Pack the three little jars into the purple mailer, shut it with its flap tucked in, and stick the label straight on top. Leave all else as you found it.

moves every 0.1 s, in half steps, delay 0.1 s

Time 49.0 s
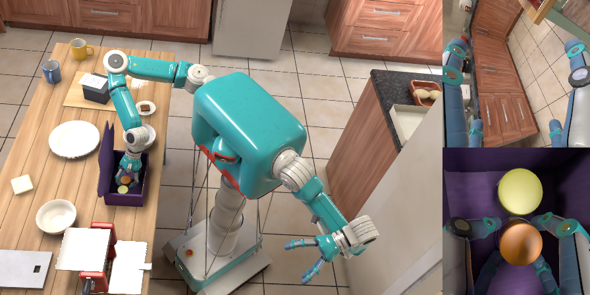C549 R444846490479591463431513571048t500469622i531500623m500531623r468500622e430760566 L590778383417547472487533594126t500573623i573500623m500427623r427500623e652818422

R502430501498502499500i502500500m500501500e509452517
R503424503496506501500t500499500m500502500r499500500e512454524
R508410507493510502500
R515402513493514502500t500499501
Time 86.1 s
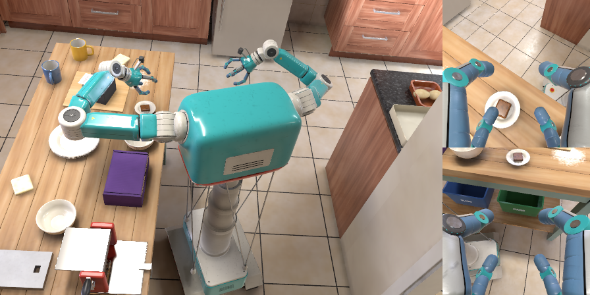C549 R548804623425564487533554578069t500458623i541500623m500541623r458500623e650803612 L458803596562564544578446468069t500542623i541500623m500459623r458500623e403774499

B556498442
R505500506 B557497437
B555497440
B549495455
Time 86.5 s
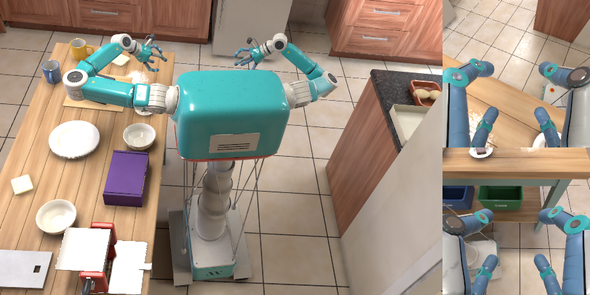C549 R561804645424565502547554570069t500458623i541500623m500541623r458500623e658803615 L467803636570564531570446453069t500542623i541500623m500459623r458500623e395775548

B539494474
R501498498 B525492493
R498494493 L498496491
hold
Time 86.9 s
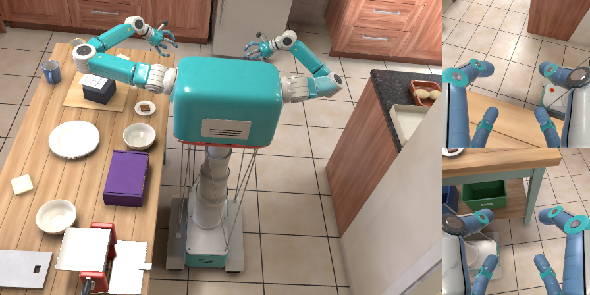C549 R570805657424565510555554564069t500458623i541500623m500541623r458500623e664803614 L476803660573564522564446446069t500542623i541500623m500459623r458500623e395775587

hold
hold
R502502507
hold
